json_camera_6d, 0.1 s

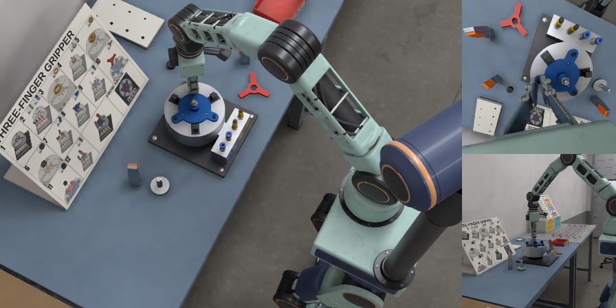R -96 -176 1945, -1 39 92, 16 91 -39, 9. Base. Camera 1849, 1 -39 -92
{"arm": {"position": [-0.096, -0.176, 1.945], "rotation": [0.988, -0.142, 0.067, 0.157, 0.909, -0.386], "gripper": 0.009}, "base": [0.000, 0.000, 0.000]}

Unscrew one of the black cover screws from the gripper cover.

{"arm": {"position": [-0.095, -0.176, 1.945], "rotation": [0.814, -0.533, 0.232, 0.581, 0.751, -0.314], "gripper": 0.000}, "base": [0.000, 0.000, 0.000]}
